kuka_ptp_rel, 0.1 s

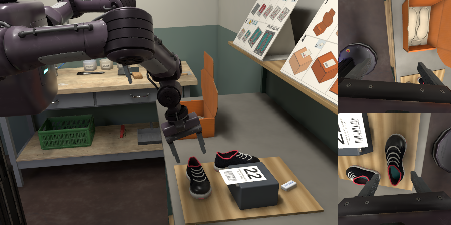R joints 97 14 -118 92 -59 -9 74, 520 -30 960, 26 1 -96, -96 -6 -26, 74. L joints 144 77 -135 127 -82 5 -143, 406 331 1115, 19 0 -98, 97 -17 19, 110. Torso joints 834. Base. Camera 383 -906 1449, 8 93 -37, 99 -11 -5

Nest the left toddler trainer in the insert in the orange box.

R: PTP_REL {A1 -1.04, A2 -0.27, A3 -0.91, A4 -1.18, A5 1.60, A6 -0.32, A7 -0.76}
L: PTP_REL {A1 -0.04, A2 -0.03, A3 -0.02, A4 0.01, A5 0.05, A6 -0.03, A7 0.03}
